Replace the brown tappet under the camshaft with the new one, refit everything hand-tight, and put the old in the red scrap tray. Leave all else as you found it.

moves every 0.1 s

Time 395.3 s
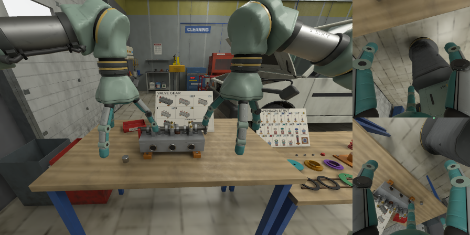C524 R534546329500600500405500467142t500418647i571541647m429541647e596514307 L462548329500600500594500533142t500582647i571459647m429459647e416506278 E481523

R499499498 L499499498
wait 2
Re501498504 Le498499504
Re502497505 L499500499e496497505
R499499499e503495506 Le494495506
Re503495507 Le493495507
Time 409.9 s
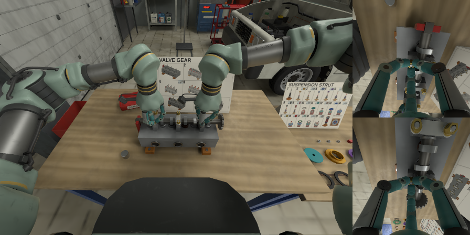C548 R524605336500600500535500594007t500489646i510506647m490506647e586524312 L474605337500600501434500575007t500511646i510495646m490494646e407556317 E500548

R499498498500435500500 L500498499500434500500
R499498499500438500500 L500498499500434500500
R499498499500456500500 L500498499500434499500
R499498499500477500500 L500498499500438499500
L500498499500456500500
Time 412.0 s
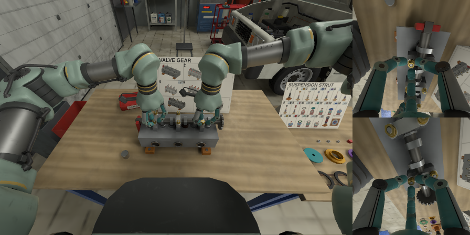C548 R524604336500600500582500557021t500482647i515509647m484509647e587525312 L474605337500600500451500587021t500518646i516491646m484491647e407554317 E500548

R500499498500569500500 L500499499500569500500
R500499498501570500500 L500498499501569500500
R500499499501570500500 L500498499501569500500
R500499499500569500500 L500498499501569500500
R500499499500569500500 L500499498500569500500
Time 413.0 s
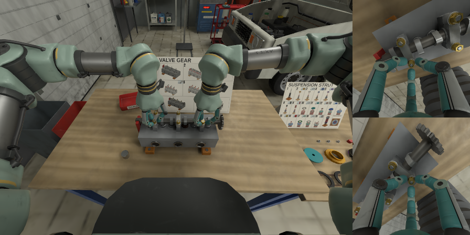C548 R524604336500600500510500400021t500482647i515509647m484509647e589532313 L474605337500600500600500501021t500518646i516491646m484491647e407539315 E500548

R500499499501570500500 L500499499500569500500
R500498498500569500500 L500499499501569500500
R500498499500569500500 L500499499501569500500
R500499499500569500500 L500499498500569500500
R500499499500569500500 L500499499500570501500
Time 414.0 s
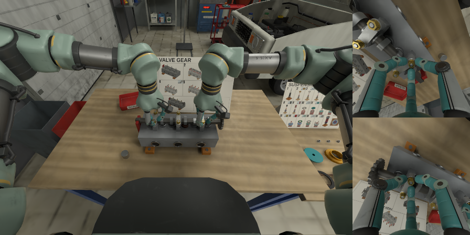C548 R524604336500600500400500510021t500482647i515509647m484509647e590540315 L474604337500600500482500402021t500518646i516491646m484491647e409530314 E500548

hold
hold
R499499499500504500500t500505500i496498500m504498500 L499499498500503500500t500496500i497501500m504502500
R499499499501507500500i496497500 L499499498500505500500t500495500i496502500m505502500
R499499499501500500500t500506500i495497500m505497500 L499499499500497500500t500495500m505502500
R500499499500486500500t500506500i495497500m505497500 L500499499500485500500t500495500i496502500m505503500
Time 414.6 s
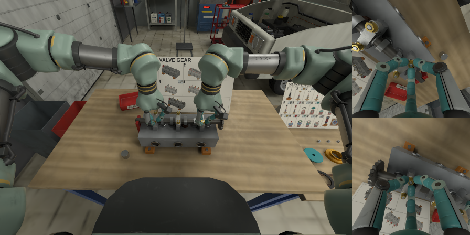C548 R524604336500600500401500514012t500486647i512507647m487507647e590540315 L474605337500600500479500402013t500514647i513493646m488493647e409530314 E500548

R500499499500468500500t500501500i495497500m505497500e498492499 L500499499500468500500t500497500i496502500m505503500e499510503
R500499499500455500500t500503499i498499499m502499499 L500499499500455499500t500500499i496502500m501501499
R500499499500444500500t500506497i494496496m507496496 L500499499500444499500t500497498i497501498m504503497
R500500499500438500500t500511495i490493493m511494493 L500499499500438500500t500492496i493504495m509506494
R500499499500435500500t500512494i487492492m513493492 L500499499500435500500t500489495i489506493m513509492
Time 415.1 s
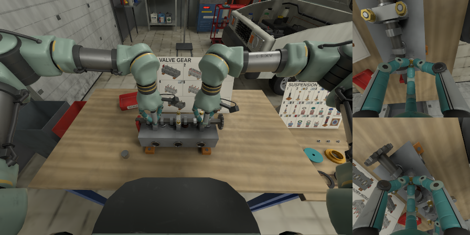C548 R524605336500600500413500450009t500487647i510506647m489506647e590536314 L474605337500600500544500410010t500513646i512494646m489493647e408534315 E500548

R500499499500433500500i488492492 L500499499500434500500t500489495i488506493
R499498499500433500500 L500499499501433500500
R499498499500433500500 L500498499500433500500
R499498499500433500500 L500498499500433500500i489506494
R499498499500433500500 L499498499500433500500
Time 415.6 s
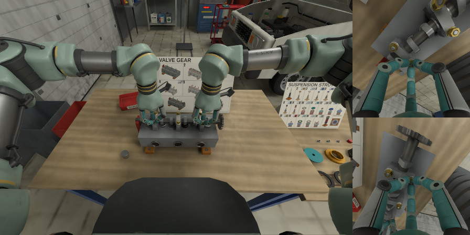C548 R524605336500600500495500400008t500488647i510506647m490506646e589532314 L474605337500600500599500488008t500512646i511494646m490493646e407538315 E500548

R499498499500433500500 L499498499500433500500
R499498499500433500500 L499498499500433500500
R499498499501433500500 L499498499500433500500
R499498498501433500500 L499499499500434500500
R499498498500433500500 L500499499500434500500e502518503
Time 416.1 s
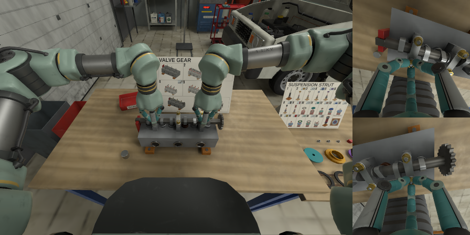C548 R524604336500600500582500442008t500488647i510506647m490506646e588529313 L474605337500600500564500577008t500512646i511494646m490493646e406544316 E500548

R499498498500433500500 L500498499500433500500
R499498499500433500500 L499498498500433500500
R499498499500433500500 L499498498500433500500
R499498498500433500500 L500498498500434500500
R499498498500433500500 L500499498500433500500
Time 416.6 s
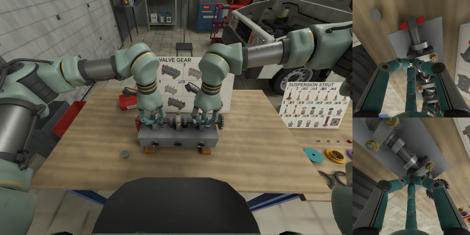C548 R524604336500600500592500538008t500488647i510506647m489507646e587526312 L474604337500600500469500595008t500512646i511494646m490493646e406551316 E500548

R500498498500433500500e496492499 L500498498500433500500
R500498499500433500500 L500498498500433500500
R500498499500433500500 L500498498500434500500
R500498499500433500500 L500498498500434500500e506520502
R500498499501433500500 L500498499500434500500
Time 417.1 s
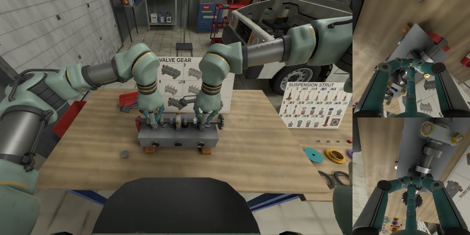C548 R524604336500600500517500598008t500488647i510506646m489506646e586523312 L474604337500600501403500525008t500512646i511494646m490493646e408558317 E500548

R500498499501436500500 L500499499500437500500
R500498499500455500500 L500498499500455500500
hold
R499498499500493500500 Lt500492496i490505495m510508494
Lt500493497i492504496m508507495
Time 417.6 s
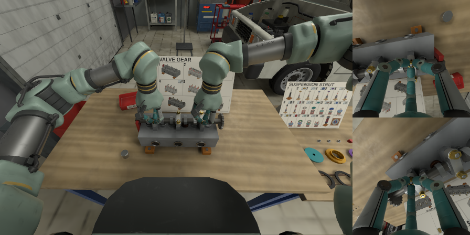C548 R524604336500600500459500591008t500488647i510506646m489506646e586522311 L474604337500600500406500467008t500512646i511494646m490494646e409562317 E500548

hold
Rt500508496i491493495m509495495 Lt500495498i494503497m506505497
R500498499500503500500t500503499i497498499m503498499 L500499499500503500500t500498499i498501499m502502499
R500498499500507500500t500499500i501500500m499500500 L500499499500507500500t500500499i501500500m500499500
R500499499500516500500t500498500i502501500m498501500 L500499499500515500500t500502500i502499500m498499500
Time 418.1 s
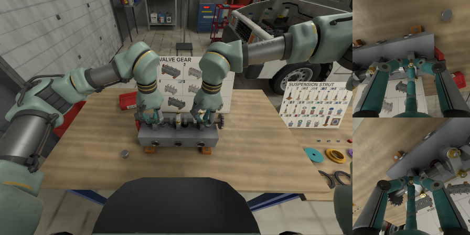C548 R524603337500600500463500593011t500486647i511507647m488507647e586522311 L474604337500600500404500472011t500513647i512493646m489493647e409562317 E500548

R500499498500526500500t500497499i503502499m497502499 L500499499500526500500t500503500i503498500m497498500
R500499498500542500500t500496499i503502499m497502499 L500499499500542500500t500504500i504498500m496498500
R500499498500555500500t500496500i504502500m497502500 L499499498500556500500i502499500
R500499498500565500500t500497500 L499498498500564500500i501499500
R500499499500568500500t500499500 L500498498500568500500t500501500i501499500
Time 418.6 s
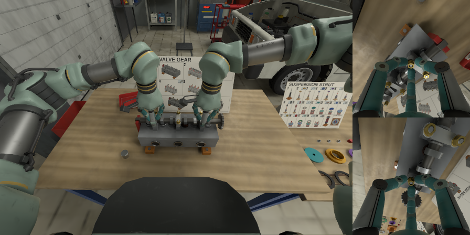C548 R524604336500600500534500594020t500481647i515509646m485509646e586523312 L474604337500600500409500542019t500518647i515492646m485491647e408557317 E500548

R500499499500569500500e499503503 L500498499500569500500t500501500
R500499499500569500500 L500499499500569500500e498485499
R500499499500569500500 L500499499500569500500
R500499498500569500500 L500499499500569500500
R500499499500569500500 L500499499500569500500
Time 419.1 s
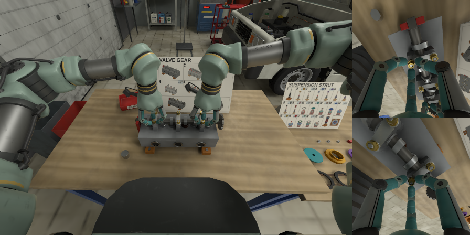C548 R524604336500600500598500519020t500481647i515509646m484509646e587525312 L474605337500600500490500600021t500518647i516491646m484491647e407550317 E500548

R500498499500570500500 L500498499500569500500
R500499499500570500500 L500499498500569500500
R500499498500570500500 L500498498500569500500
R500499498501569500500 L500498499501569500500
R500498499501569500500 L500498499501569500500
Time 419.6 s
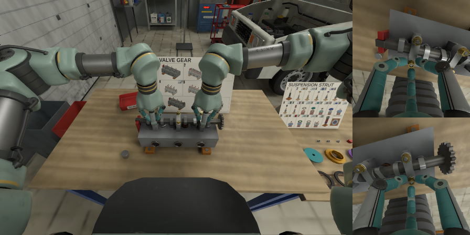C548 R524604336500600500566500425020t500481647i515509646m484509646e588529313 L474604337500600500581500559021t500518647i516491646m484491647e407542316 E500548

R500499499500569500500 L500499499500569500500
R500499499500569500500 L500499498500569500500
R500499499500569500500 L500499499500569500500
R500499499500569500500 L500498499500569500500e502492499
R500499498500569500500 L500499499500570500500
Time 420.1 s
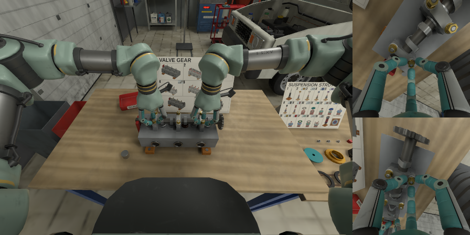C548 R524604337500600500469500405020t500481647i515509646m484509646e589533314 L474604337500600500592500461021t500518647i516491646m484491647e407536315 E500548

R500499499500569500500e500508502 L500499499500570500500
R500499498500569500500 L500499499500569500500
R500498499500570500500 L500498499500569500500
R500498499500570500500 L500498498500569500500
R500499499500566500500 L500498499501565500500
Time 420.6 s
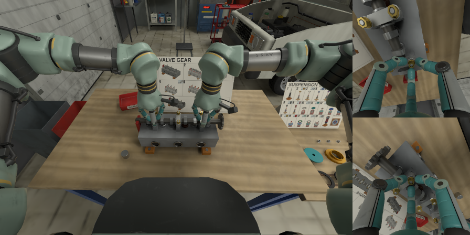C548 R524604337500600500402500479020t500481647i515509646m484509646e590536314 L474604337500600500512500401021t500518647i516491646m484491647e408532314 E500548

R500499498500546500500 L499499498500546500500
L499499499500524500500
R499499499500507500500
R499499499
hold
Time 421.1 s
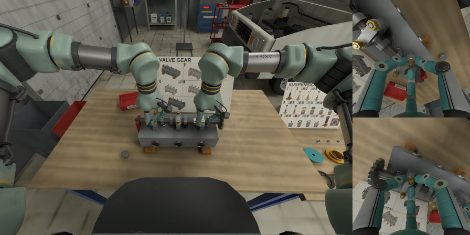C548 R524604336500600500400500510020t500481647i515509646m484509646e590539315 L474604337500600500482500402021t500518647i516491646m484491647e409531314 E500548

R500499499501501500500t500504500i497498500m503498500 L500499499500501500500t500495500i497502501m505502500
R500499499501505500500t500505500i496498500m504498500 L500499499501506500500m505503500
R500499499500508500500t500505500i496498500m504497500 L500499499501509500500t500494500i496502500m505503500
R500499498500500500500t500505500i496498500m504497500 L500499498500501500500t500494500i494503500m506503500
R500499498500486500500t500501500i496498500m504497500 L500498499500487500500t500499499m506503499
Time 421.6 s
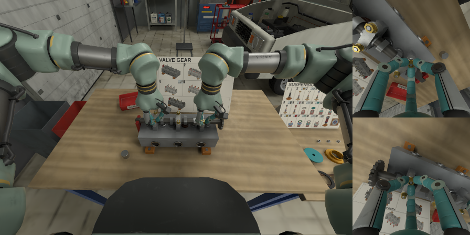C548 R524604337500600500401500513011t500486647i511507647m488506647e590539315 L474604337500600500477500403010t500513648i512493648m489493648e409530314 E500548

R500499499500468500500i496497500m502499500 L500499499500469500500t500498499i499501499m503502499
R500499499500455500500t500504498i497498498m504498498 L500499499500455500500t500494497i494503496m507505495
R500499499500444500500t500509496i493495495m509496495 L500499499500444500500t500490495i489505493m511507492
R500499499500438500500t500511495i490493493m512495493 L501499499500438500500t500488494i486507492m514509491
R500498499500434500500t500509496i492494495m510496494 L501498499500435500500m513509492
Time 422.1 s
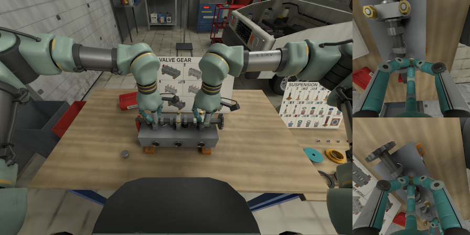C548 R524604337500600500418500443008t500487647i510506646m490506646e590536314 L474604337500600500548500413008t500512647i511494646m490494647e408533314 E500548

R500498499500433500500t500509496i490493494m511495494 L500498499500433499500t500489495i487506493
R500498499500433500500t500510495i489492493m511494493 L500498499500433499500
R500498499500433500500i488492493m512493493 L500498499500432500500
R500498499500433500500 L500498499500433500500e499515503
R500498499501433500500t500510495 L500498499500432500500
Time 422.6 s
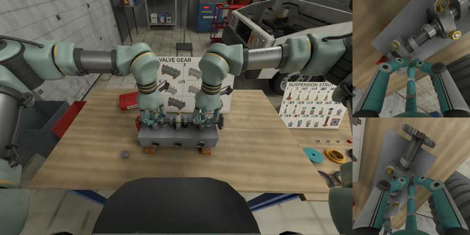C548 R524604337500600500494500400008t500488647i510506646m490506646e589532314 L474604337500600500599500484008t500512647i511494646m490494647e407537315 E500548

R500498499501433500500 L500498499501433500500
R499498499500433500500 L500498499500432500500
R499498499500433500500 L500498499500433500500
R499498499500433500500e495490499 L500498499500432500500
R500498499500432500500 L500498499500433500500
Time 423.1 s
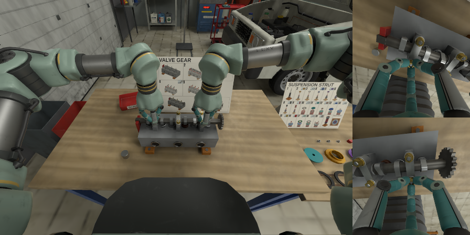C548 R524604336500600500587500450008t500488646i510507647m490506646e588528313 L474604337500600500557500582008t500512647i511494646m490494647e406543316 E500548

R500498499500432500500 L499498499500433500500
R500498499500433500500 L499498499500433500500
R499498499500433500500 L499498499500432500500
R499498498501433500500 L500498499500432500500i488507493m513510491
R499498499500433500500 L500498499500433500500e502519502
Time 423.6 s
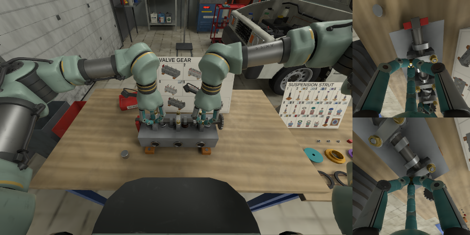C548 R524604336500600500588500547008t500488646i510507646m489506646e587525312 L474604337500600500461500592008t500511647i511493647m490494647e406549316 E500548

R499498499500433500500 L500498498500433500500
R499498499500433500500 L500498498500433500500
R499498498500433500500 L500498498500433500500
R500498498500433500500 L500498498500433500500
R500498498500433500500 L500498498500433500500
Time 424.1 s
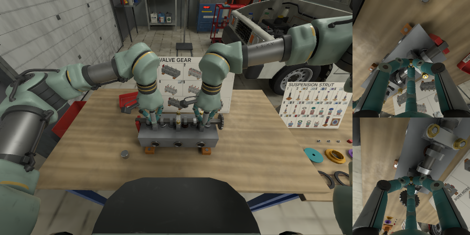C548 R524604336500600500508500600008t500488647i510506646m489506646e586523311 L474604337500600500401500516008t500512647i511494647m490494647e408557317 E500548

R499498498500436500500i489491493m513494493 L500498498500436500500
R499498498500455500500 L500498498500455499500
R500498499500476500500 L500498498500476500500
hold
L500498499500499500500
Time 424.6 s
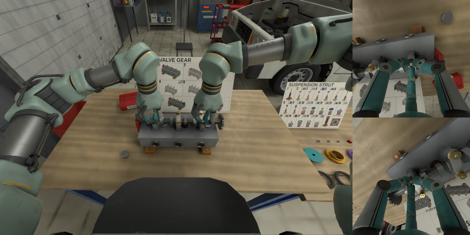C548 R524604336500600500458500591008t500488647i510506646m490506646e586522311 L474604337500600500406500466008t500512647i511494646m490494647e409562317 E500548

Rt500508496i491492494m511494494
R499498498501501500500t500505498i494495497m507497497 Lt500492496i491505495m510507494
R499498498501503500500t500502499i498498499m502499499 L500498499500503500500t500497499i497502499m503502499
R500498498500507500500t500499500i500501500m499500500 L500498499500507500500t500501500i501500500m499500500
R500499498500516500500t500498500i502501500m498501500 L500498499500516500500t500502500i502499500m498499500
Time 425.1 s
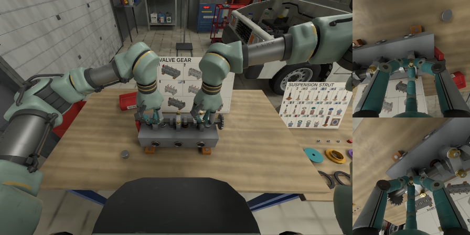C548 R524604336500600500463499593011t500486647i511507647m488507647e586522311 L474604337500600500404500471011t500514647i512493647m488494648e409561317 E500548

R500499499500526500500t500497499i503502499m498501499 L500499498500526500500t500503499i503498499m497498499
R500499499500542500500t500496499i504502499m497502499 L500499498500542500500t500504499i504498499m497498499
R500499499500556500500i504502500m497502500e498502502 L500499499501555500500t500504500i504498500m496497500e498488500
R500499499500565500500t500498500 L500499499501565500500t500503500i502499500m497498500
R500499499500568500500 L500499499500568500500
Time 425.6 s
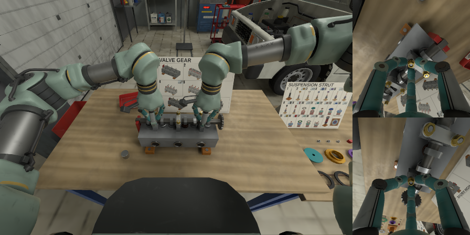C548 R524604337500600500534500594020t500482646i515509646m485509647e586523312 L474604337500600501409500542021t500518647i516491646m484491647e408557317 E500548

R500499498500569500500 L500498499500569500500
R500499498500569500500 L500498499500569500500
R500498498500569500500 L500498499500569500500
R500499499501569500500 L500499498500569500500
R500499499501569500500 L500499499500569500500
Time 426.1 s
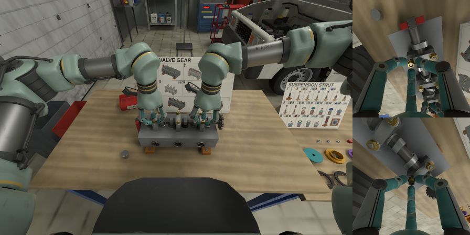C548 R524604336500600500598500519020t500482646i516509646m484509647e587525312 L474604337500600500490500600021t500519647i516491646m484491647e407549317 E500548

R500499499501569500500 L500499499501569500500
R500498499500569501500 L499498499501569500500
R500499499500570501500 L499499498500569500500
R500499499500570500500e501506502 L500499498500569500500e501490498
R500499498500569500500 L500499499500569500500
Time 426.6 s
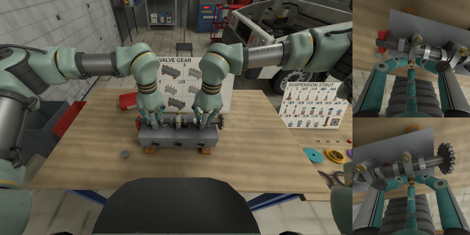C548 R524604337500600500566500425020t500482646i516509646m484509647e588529313 L474604337500600500581500559021t500519647i516491646m484491647e407542316 E500548

R500499498500569500500 L500498499500569500500
R500498498500569500500 L500498499500569500500
R500499499500569500500 L500498499500569500500
R500499499500569500500 L500499499501570500500
R500499499500569500500 L500499499500570500500
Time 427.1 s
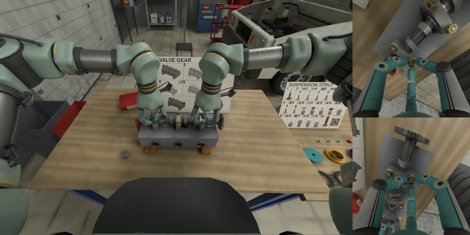C548 R524604336500600500469500405020t500482646i516509646m484509647e589532313 L474604337500600500592500460021t500519647i516491646m484491647e408536315 E500548

R500499499500570500500 L500499499500569500500
R500498499500570500500 L500498499500569500500
R500499499500569500500 L500499498500569500500
R500499499500569500500 L500498498500569500500
R499499499500565500500e500508502 L500499498500565500500
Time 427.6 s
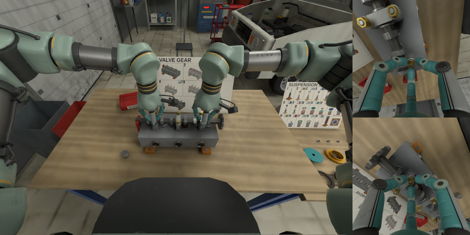C548 R524604336500600500402500479020t500482646i516509646m484509647e590537314 L474604337500600500512500401021t500519647i516491646m484491647e409531314 E500548

R500499498500546500500 L500498499500546500500
R500498498500524500500 L499499499500524500500
hold
R500499499
L500499499
hold
